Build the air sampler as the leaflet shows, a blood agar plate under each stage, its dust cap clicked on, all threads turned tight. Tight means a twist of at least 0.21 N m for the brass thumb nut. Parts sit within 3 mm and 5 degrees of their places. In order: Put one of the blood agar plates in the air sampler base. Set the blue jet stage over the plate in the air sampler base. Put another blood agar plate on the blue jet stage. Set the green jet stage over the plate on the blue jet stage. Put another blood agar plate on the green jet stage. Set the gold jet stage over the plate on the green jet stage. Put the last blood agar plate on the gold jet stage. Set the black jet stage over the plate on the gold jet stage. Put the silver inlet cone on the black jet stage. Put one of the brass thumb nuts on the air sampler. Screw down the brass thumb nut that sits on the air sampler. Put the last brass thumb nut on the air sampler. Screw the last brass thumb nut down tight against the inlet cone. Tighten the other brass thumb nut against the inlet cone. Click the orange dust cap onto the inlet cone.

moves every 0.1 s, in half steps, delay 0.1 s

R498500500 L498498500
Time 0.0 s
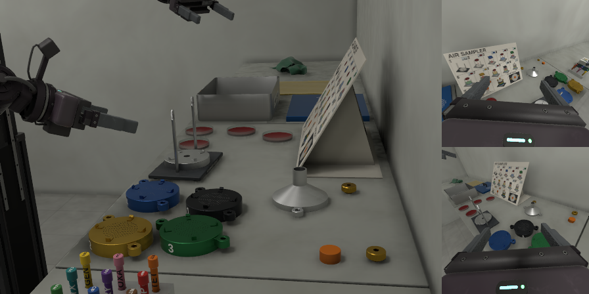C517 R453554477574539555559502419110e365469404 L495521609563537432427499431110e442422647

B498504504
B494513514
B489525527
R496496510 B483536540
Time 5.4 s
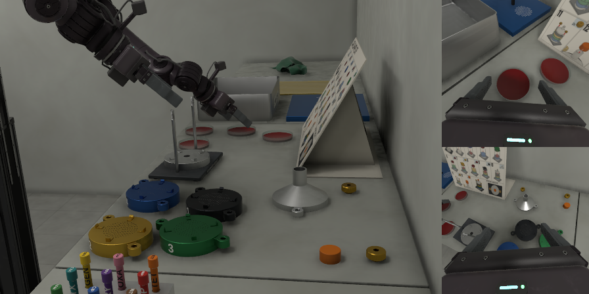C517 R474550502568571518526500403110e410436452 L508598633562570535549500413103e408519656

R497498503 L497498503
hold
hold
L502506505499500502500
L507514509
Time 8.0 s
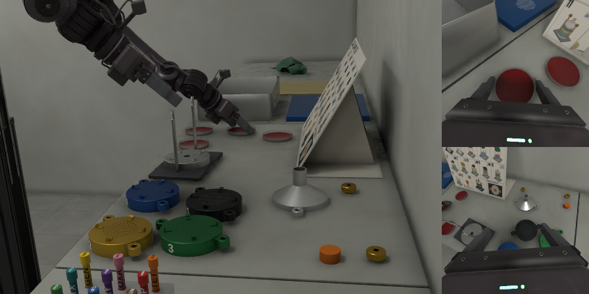C517 R474550502569571518526500403110e410436452 L511604635561571535549501413088e411519652

hold
L497500503500500500500
L497500503500500500496
L497500501500500500508
hold
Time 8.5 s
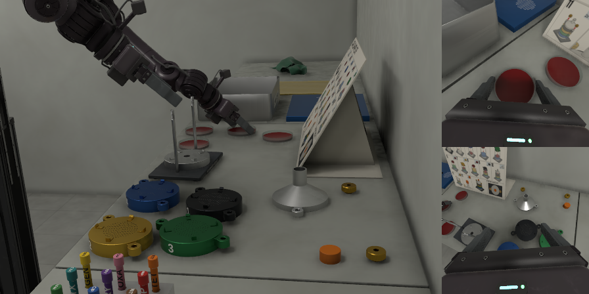C517 R474550502569570518526500403110e410436452 L511604635561571535549500413087e411519652

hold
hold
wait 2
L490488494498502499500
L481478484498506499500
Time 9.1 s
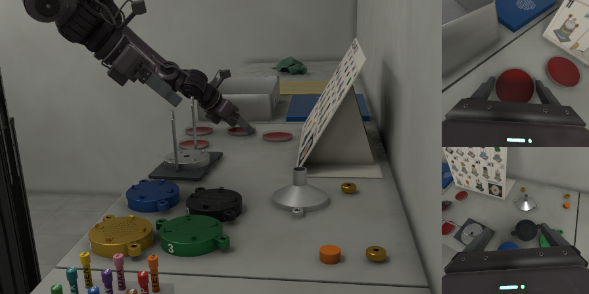C517 R474550502569570518526500403110e410436452 L511604635561571535549501413088e411519652

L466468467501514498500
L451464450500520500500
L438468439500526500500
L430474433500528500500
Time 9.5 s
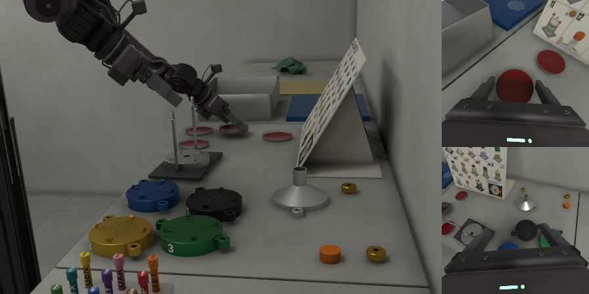C517 R474550502569570518526500403110e410436452 L502597626565571527538500408088e403518661

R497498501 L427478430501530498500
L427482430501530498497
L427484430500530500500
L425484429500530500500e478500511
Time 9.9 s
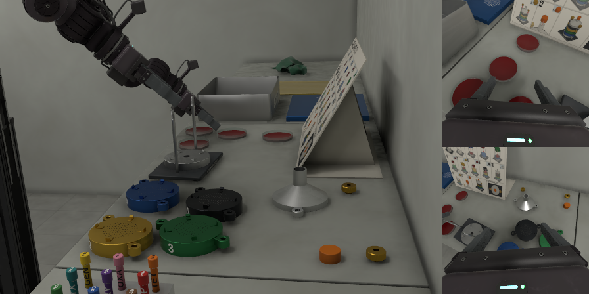C517 R474550502569570518526500403110e410436452 L486593611570571512517500401086e398517666

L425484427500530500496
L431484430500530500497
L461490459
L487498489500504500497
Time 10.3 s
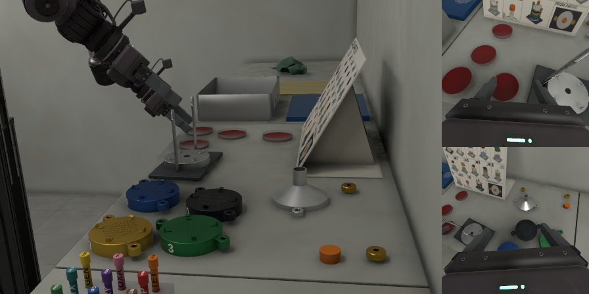C517 R474550502569570518526500403110e410436452 L471590595570571497495501400080e396517667

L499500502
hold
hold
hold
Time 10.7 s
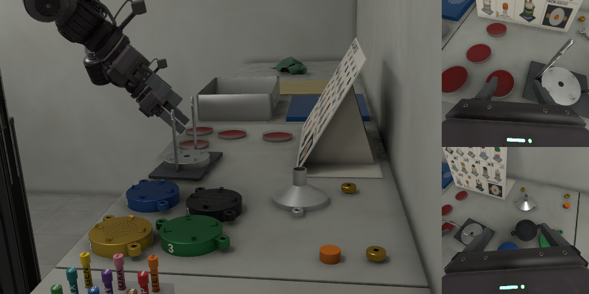C517 R474550502569571518526500403110e410436452 L471590595570571497495501400077e396517667

L506494511500498500500
L519490523500496500500
L537496543500490500500
L552506559498484499527
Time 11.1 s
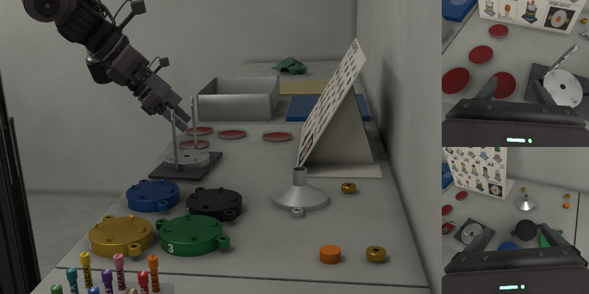C517 R474550502569570518526500403110e410436452 L474589598570571498497501400077e396516669

L561516569498482499500
L564522571500480500500
L564524571500480500500
L560524567498480499500
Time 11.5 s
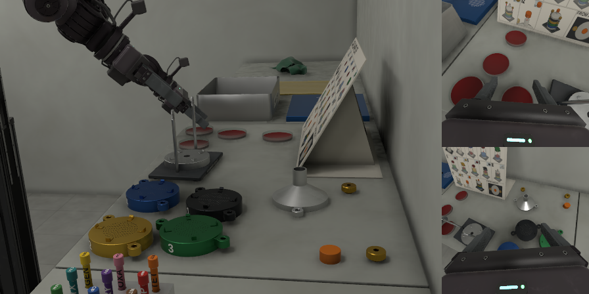C517 R474550502569571518526500403110e410436452 L488593613570571508512500401084e399516669

L549522560500482500500
L539516548501486498500
L528510533499490497500
L515506521500494500500
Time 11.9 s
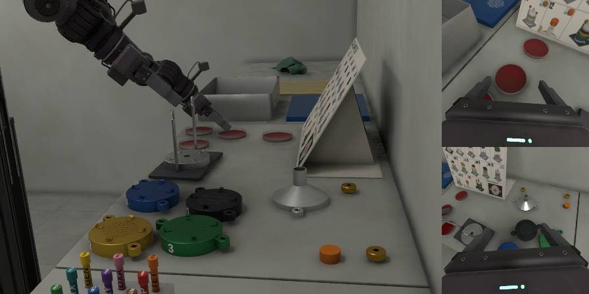C517 R474550502569571518526500403110e410436452 L499597624569570517524500403104e402517666

L506502511
hold
hold
hold
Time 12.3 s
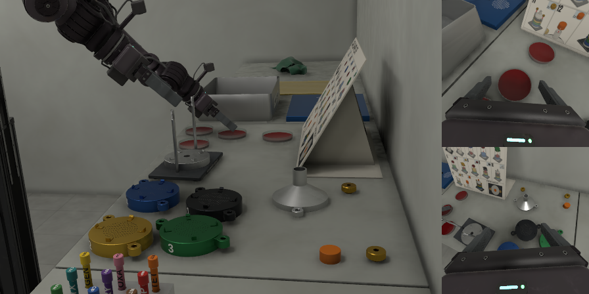C517 R474550502569571518526500403110e410436452 L501598626568571518525500403104e402517666

L503506503
L509514506
L512522507
L514524508
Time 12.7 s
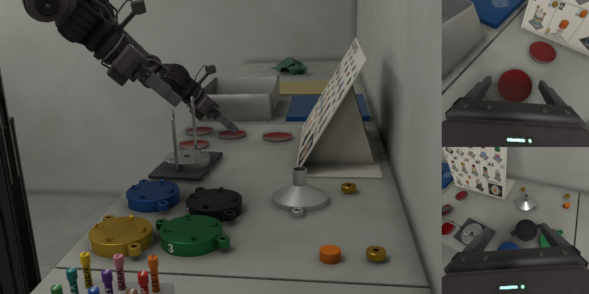C517 R474550502569571518526500403110e410436452 L502600627568571518525500403104e403517665

L509520506
L503514503
hold
L498500499
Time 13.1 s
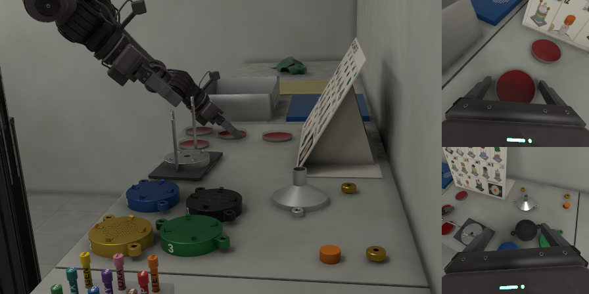C517 R474550502569570518526500403110e410436452 L504605628568571518525500403104e405517662

L497500501498500499497
L497500501500500500496
hold
hold
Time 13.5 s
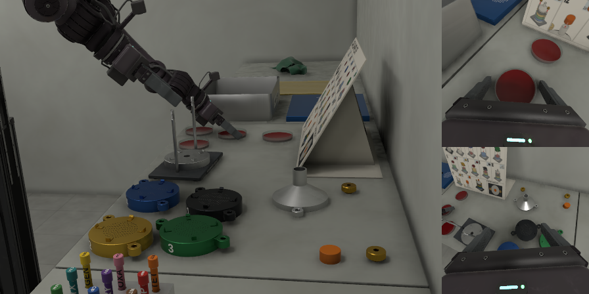C517 R474550502569571518526500403110e410436452 L504605628568571518525500403100e405518662

L499498502498500499497
hold
L497500503500500500497
hold
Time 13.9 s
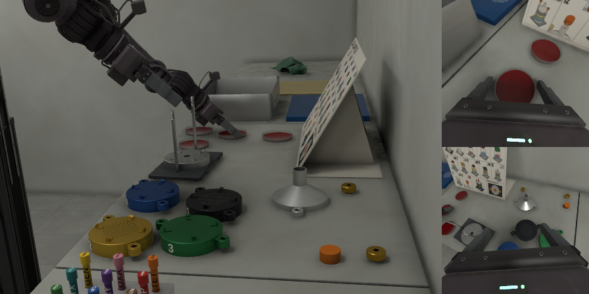C517 R474550502569570518526500403110e410436452 L504605628569571517525499403094e405517662

L497498501500500500497
hold
L499498502500500500497
hold
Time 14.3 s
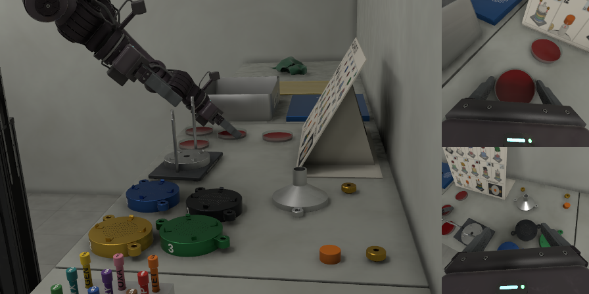C517 R474550502569570518526500403110e410436452 L504605628568571518525500403088e405517662

L497500501500500500497
L497500501
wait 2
L490488492500502500500
L481476482500506500500
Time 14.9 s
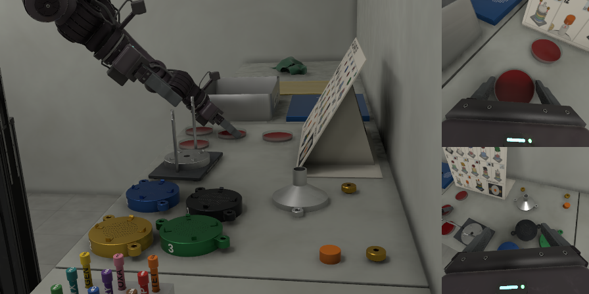C517 R474550502569570518526500403110e410436452 L504605627568571518525500403087e405517662

L466466465501512498500
L448464452500516500500
L434466437498520499500
L428472431500524500500e474498516
